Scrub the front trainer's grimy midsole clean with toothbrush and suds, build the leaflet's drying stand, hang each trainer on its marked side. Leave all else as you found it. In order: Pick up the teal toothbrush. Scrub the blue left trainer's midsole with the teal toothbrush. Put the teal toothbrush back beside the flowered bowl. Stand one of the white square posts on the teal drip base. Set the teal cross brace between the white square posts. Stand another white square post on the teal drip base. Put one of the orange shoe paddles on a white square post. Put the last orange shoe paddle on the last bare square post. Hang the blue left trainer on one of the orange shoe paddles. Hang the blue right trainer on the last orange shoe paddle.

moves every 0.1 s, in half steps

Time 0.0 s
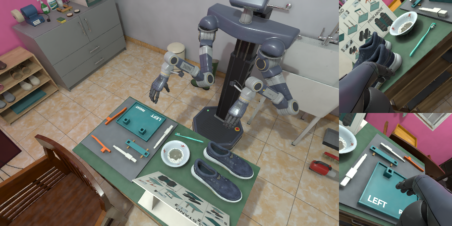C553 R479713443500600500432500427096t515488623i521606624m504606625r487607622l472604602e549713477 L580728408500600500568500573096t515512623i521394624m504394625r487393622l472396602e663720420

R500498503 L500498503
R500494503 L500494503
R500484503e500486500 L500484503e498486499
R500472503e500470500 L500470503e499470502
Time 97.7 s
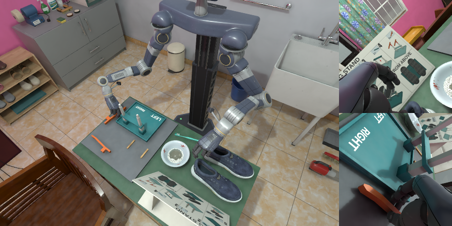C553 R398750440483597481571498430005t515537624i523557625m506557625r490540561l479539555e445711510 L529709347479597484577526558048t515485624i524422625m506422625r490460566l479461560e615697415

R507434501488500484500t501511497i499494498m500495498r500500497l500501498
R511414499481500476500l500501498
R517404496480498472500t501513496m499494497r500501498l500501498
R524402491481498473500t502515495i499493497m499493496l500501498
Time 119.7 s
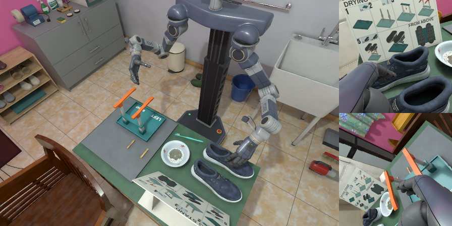C553 R453678455567512427431546444096t515488623i521604625m504607625r488607622l472604602e476710554 L570725353463590521550500587096t515510623i521400626m504395625r488395622l472397603e633701433

R527482476463488545500
R528482474465488543500
R528484474465486543500
R527482476463486545500
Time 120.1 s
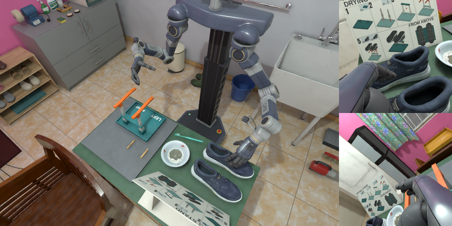C553 R459674449570516430429504430096t515488623i521604625m504607625r488607622l472604602e485716547 L570725353463590521550500587096t515510623i521400626m504395625r488395622l472397603e633701433

R527482476463488545500
R527482476465488543500e509508481
R527482476465486543500
R527482476463486545500
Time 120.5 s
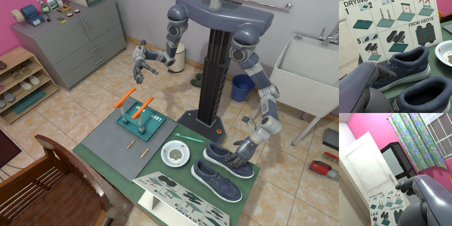C553 R465670443570521432442462428096t515488623i521604625m504607625r488607622l472604602e487718542 L570725353463590521550500587096t515510623i521400626m504395625r488395622l472397603e633701433

R527482476463486545500
R525482477463488545500
R527482476462488544500
R527482476463486542500
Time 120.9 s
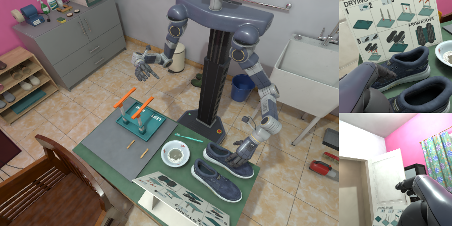C553 R471667436569527433469427439096t515488623i521604625m504607625r488607622l472604602e482717537 L570725353463590521550500587096t515510623i521400626m504395625r488395622l472397603e633701433

R528482477465486543500e455486479
R528482477463488545500e455484476
R527482476463488545500e455482469
R527482476463488545500e455480463
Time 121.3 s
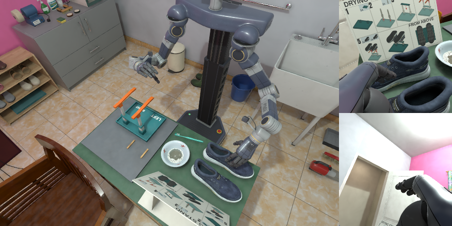C553 R477663430566532432503408460096t515488623i521604625m504607625r488607622l472604602e471714532 L570725353463590521550500587096t515510623i521400626m504395625r488395622l472397603e633701433

R528482477462486544500e456478459
R528482477463486542500e456474456
R528482477465488543500
R528482477463488545500
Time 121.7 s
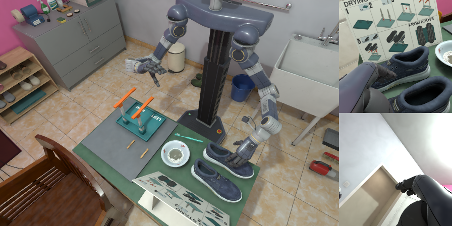C553 R483659424562535429538408488096t515488623i521604625m504607625r488607622l472604602e462708523 L570725353463590521550500587096t515510623i521400626m504395625r488395622l472397603e633701433

R527482478463486545500
R527482478465486543500
R527484478466488542500e466460454
R526484480469488539500e470460458
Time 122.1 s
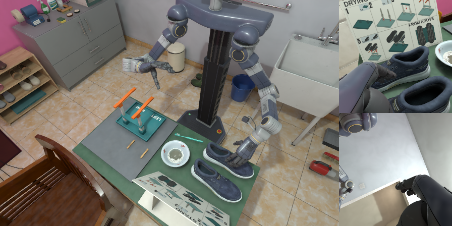C553 R489656418557536426566426515096t515488623i521604625m504607625r488607622l472604602e454700512 L570726353463590521550500587096t515510623i521400626m504395625r488395622l472397603e633701433

R518488486475490529500e481468467
R512492492483494520500
R510494495488496514500
R505496497491498511500
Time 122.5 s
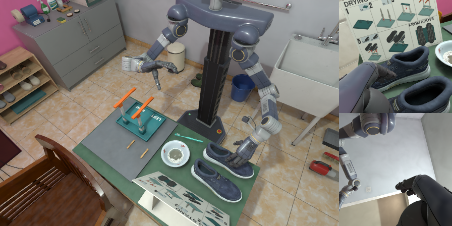C553 R491654416556535425575439527096t515488623i521604625m504607625r488607622l472604602e451695506 L570725353463590521550500587096t515510623i521400626m504395625r488395622l472397603e633700433

R503496500
hold
R500498503500500500500
R499500504
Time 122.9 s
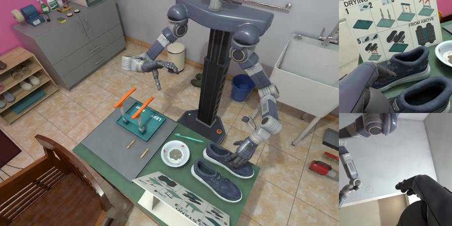C553 R491654415555535424576441528096t515488623i521604625m504607625r488607622l472604602e450694505 L570725353463590521550500587096t515510623i521400626m504395625r488395622l472397603e633701433

hold
hold
L497498503
R500500506
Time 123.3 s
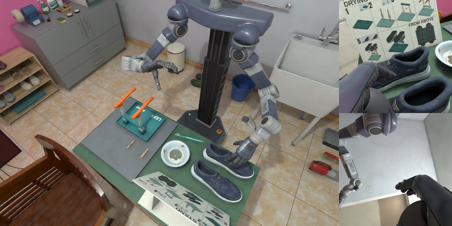C553 R491654416555535424576441528096t515488623i521604625m504607625r488607622l472604602e450694505 L570725353463590521550500587096t515510623i521400626m504395625r488395622l472397603e633701433

hold
hold
hold
L499518504t500490501i500501499m500506500r500505500l500502501
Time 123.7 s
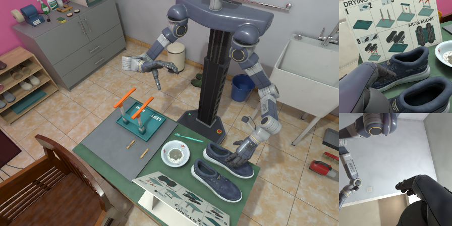C553 R491654416555535424576441528096t515488623i521604625m504607625r488607622l472604602e451694505 L570726353463590521550500587096t515510623i521400626m504395625r488395622l472397603e633701433

L499538504
L500550503t500491501i500500499m500506500r500505500l500502501
R500498503 L500552503t500493500m500506500r500505500
L500546503t500493500i500496498m500506500r500505500e492512509
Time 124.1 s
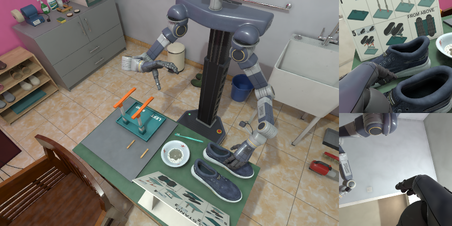C553 R491654416555535424576441528096t515488623i521604625m504607625r488607622l472604602e451694505 L570737353463590522550500587079t515498624i521405627m504404625r488402622l472399604e630704436

L500538503t500493500i500495498m500506500r500505500l500497499e495508506
L500532503t500493500i500491497m500505500r500505500
L500526503t500493500m500505500r500505500
L499516502t500498500m500505500r500505500
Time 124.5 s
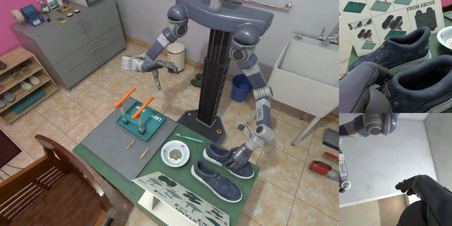C553 R491654416555535424576441528096t515488623i521604625m504607625r488607622l472604602e450694505 L570744354463590521550500587074t516494624i520401626m504410625r488407621l472398603e628706437

Lt500498500m500501500r499500500l500501500
Lt500484500i500503501m500503500r500502500l500501501
Lt501469497i500510502m500506500r500503500l500502501
Lt502459493i500516503m500509500r500505500l500503501
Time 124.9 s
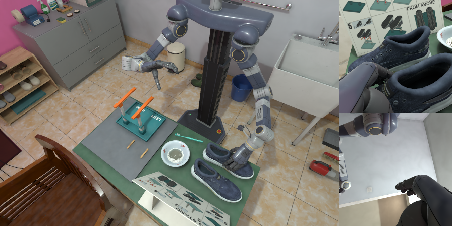C553 R491654416555535424576441528096t515488623i521604625m504607625r488607622l472604602e450694505 L570744353463590521550500587068t517490624i520407628m504408625r487406621l473400605e628706437

Lt501463493m500511499r500507501l500501500
Li500511501m500516498l499498499
Lt499466492r501509501l500506503
Lt499465492r501508500
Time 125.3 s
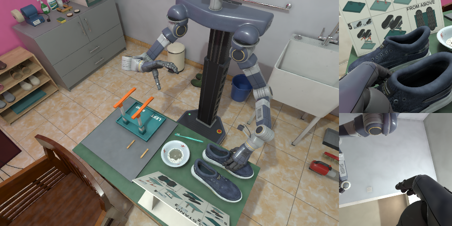C553 R491654416555535424576441528096t515488623i521604625m504607625r488607622l472604602e451694505 L570744353463590521550500587066t517489625i521409628m504408625r487406622l472403606e628706437

Ll500498499
Ll500501500
hold
hold
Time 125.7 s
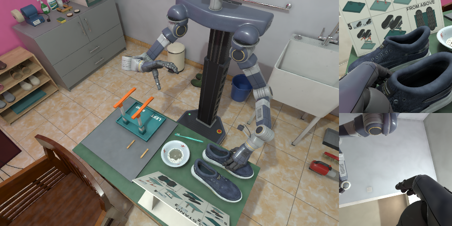C553 R491654416555535424576441528096t515488623i521604625m504607625r488607622l472604602e450694505 L570744353463591521550500587066t517490625i521409628m504409625r487406621l473405607e628706437

R513508485 L502482501t498464492r501509501l500503501
R526516467 L502462501502500501500
R530518463 L499442502513500506500
R526514470 L495432503526500512500t496464491m501515498r501507500
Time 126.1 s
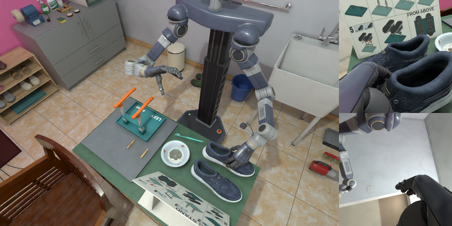C553 R496657409556535424576441528096t515488623i521604625m504607625r488607622l472604602e452695501 L569735353461588528550495586066t518490625i520409628m503409625r487407622l473407608e630704434

R516508485 L482420508538500517500e516456442
L468412515548500521500e509454436
L455414524551500524500e496462441
L444418531550500522500e488472453
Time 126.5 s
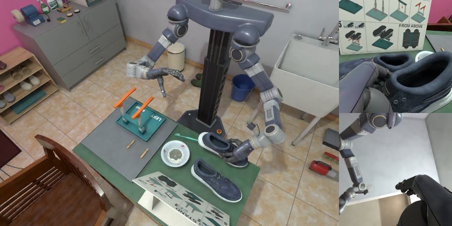C553 R498658407555535424576441528096t515488623i521604625m504607625r488607622l472604602e453695500 L561717358449565556553473580066t517490625i520409628m503409625r488407622l473407608e631695422

L440424535545500521500e482482460
L436428537544500520500t495464492m502515499l500501500e478490467
L434432538544500520500e476496473
L430434540541500520500e474500478
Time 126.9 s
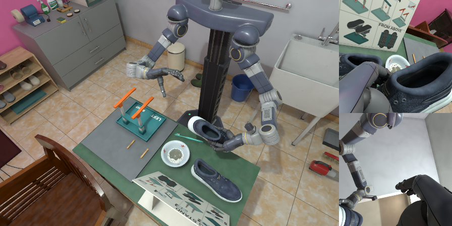C553 R498658407555535424576441528096t515488623i521604625m504607625r488607622l472604602e453695500 L547700366441535573558456568066t516490625i520409628m504409625r488407621l473406607e627693415

L429436541539500519500
L428436543541502517500
L426436544539500519500
L428438546539500519500
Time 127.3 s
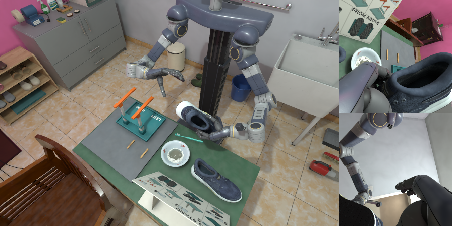C553 R498658407555535424576441528096t515488623i521604625m504607625r488607622l472604602e453695500 L530685376439504579565445552066t515490625i520409628m504409625r488406621l473406607e621695412

L428438546539500519500e470514495
L429436544541500517500e470512495
L436440540539500519500e467516498
L446446535535500518500
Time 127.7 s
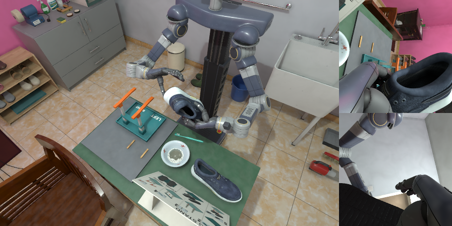C553 R497658407555535424576441528096t515488623i521604625m504607625r488607622l472604602e453695500 L516671384441472576573441535066t515490625i520409628m504409625r488406621l473406607e614698412

L461460527526500512500
L476472519517500507500
L491484511
hold
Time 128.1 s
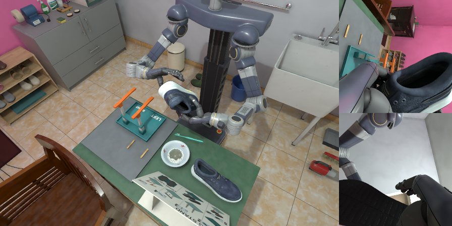C553 R497658407555535424576441528096t515488623i521604625m504607625r488607622l472604602e453695500 L511665387443461573576441528066t515490625i520409628m504409625r488406621l473406607e610700412

hold
L500500503
hold
hold
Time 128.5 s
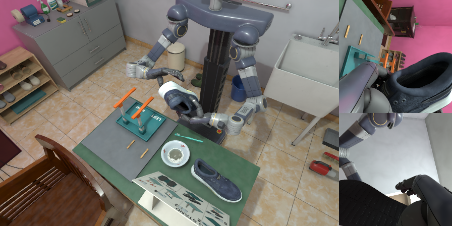C553 R497658407555535424576441528096t515488623i521604625m504607625r488607622l472604602e453695500 L511666387443461572576441528066t515490625i520409628m504409625r488406621l473406607e610700412

hold
hold
L500498506
hold
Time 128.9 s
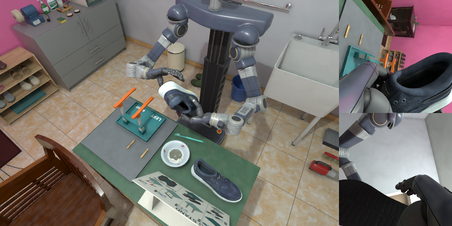C553 R497658407555535424576441528096t515488623i521604625m504607625r488607622l472604602e453695500 L511666388443461573576441528066t515490625i520409628m504409625r488406621l473406607e610701412

L500498503
hold
R504502498501500498500
R509510487503500497500e501498493 Lt496464491i501509501r501508501l499501501
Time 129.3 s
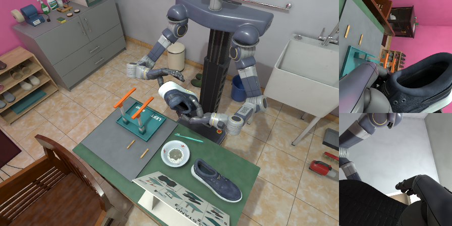C553 R498659406556535425575440528096t515488623i521604625m504607625r488607622l472604602e453695500 L511666387443461573576441528066t515490625i520409628m504409625r488406621l473406607e610701412

R516514479503500497500e505498488
R517514478501500496500e509500484
R515510483 Lt499465492r501508501l499500500
Ll499499500
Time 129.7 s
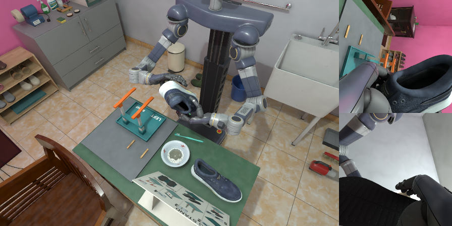C553 R501662402557534425574438527096t515488623i521604625m504607625r488607622l472604602e455695497 L511666387443461572576441528066t513489624i521409628m504408626r488405622l472403606e610701412

hold
R499498504
hold
R503500500t500509501i500495500m500494500r500495500l500497502 Lt502465492m501516498r500508501l499501501
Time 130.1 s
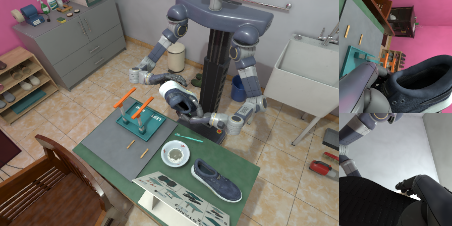C553 R501661402556534425574438527096t515488623i521604625m504607625r488607622l472604602e455695497 L511666387443461573576441528066t512489624i521409628m504408626r488405622l472403606e610701412

R511504491
R512506489t500508501m500494500
R507504495t500501500i500505498m500494500r500496500l501497502 L502498504502500501500t502466493l499500500
Rm500494501r500496500l501496502 L499496507
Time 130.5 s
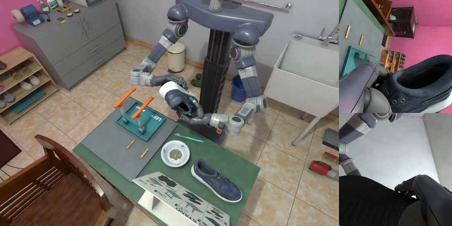C553 R502662400557534425574438527090t515494624i521600626m504598625r488600622l472600605e456695496 L511666387443461572576441528066t513489624i521409628m504408626r488404622l472402606e610701412

Rm500494501r500496500 Lt503466493l500499500
Rt500503501m500499500r500496500l500501499 L498494509
Rt501517502i500497501m500497500l500499500 Li500510501l501501500
Rt501531501i500490502m500494500 Lm500517498l500503501
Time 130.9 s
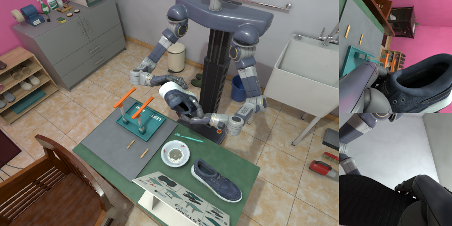C553 R502662400556534425574438527088t515495624i521599626m504597625r488596622l472599605e456695495 L511666387443461572576441528066t514489624i521408628m504408626r488405622l472403606e610701413

Rt502542498i500483503m500489500l500497502
R504502501502500501500m501489500r500495500l500496502 Lt502465492l499502501
Rt500540497i500483502m501487499l500497501 Ll500503501
Rr500494501l501498501
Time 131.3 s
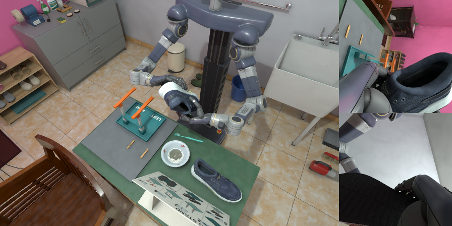C553 R502662399556534424574438527085t516498624i521598626m503596625r487596622l472598606e456695495 L511666387443461572576441528066t516489624i520408628m503408626r488406622l472405607e610701413

R505502504t499539497l501497501 L498496506t500480498i500506501m501509500r500504500l500501500
R505502504r501494500 L499496504500500500500t500498500i500501500m500501500r500501500l500499500
Rt498539497m501487500r501495500l500499501 Lt500501500i500499500m500498500r500498500l500498499
Ri500483503l500502499 Lt500502500i500497500m500497500r500497500l500497499
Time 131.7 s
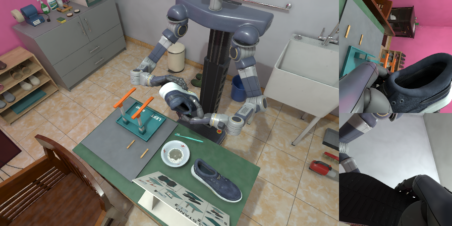C553 R503663399556535425574438527085t516498624i521598626m504597625r488596622l472599605e456695496 L511666387443461572576441528069t515491624i520407628m503407626r487405622l472405607e610701412

L502498504t500503500i500497500m500496500r500496500l500496498
Rt497539497r500494501l501497501 L502500501t500509499i500496499m500493500r500493500l500496498
L502500501t500519499i501492498m500488500r500491500l500492496
L502500501i501491498
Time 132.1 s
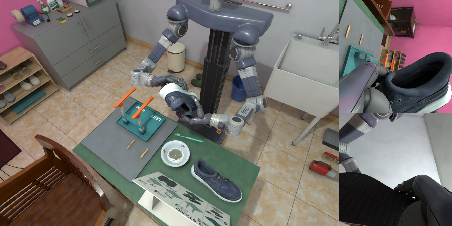C553 R503663399556535425574438527085t517497624i521598627m504596625r488595622l473597606e456695495 L512666387443461572576441528092t515505624i521400626m503397626r487396622l473400605e610701412

Rr500496500l500497501 L507504495t500511499i501493498r500496499l499493496
L515508486m501499499
R498498509502502501500 L525514474i500497499l499500500
R496502520509506505500t495541497m501489499 L533520462
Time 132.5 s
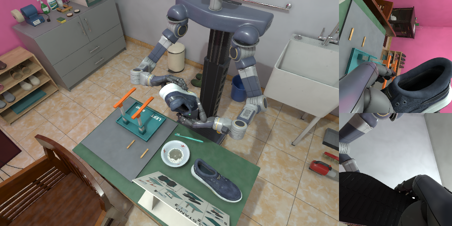C553 R502663400555537425575439525085t517497624i521598627m504595625r488595622l472596606e455695496 L516669382443461572576441528096t515512623i521395624m504394625r487394622l472398603e611700412

R490508539519512512500 L538524456497500500500e506484487
R483512562528520517500 L538524456493500499500l500498499e507478480
R481516582535524520500 L541524451483500493500
R481520595540524522500t494541497r501496500l501499501e457476579 L544526443464502487500
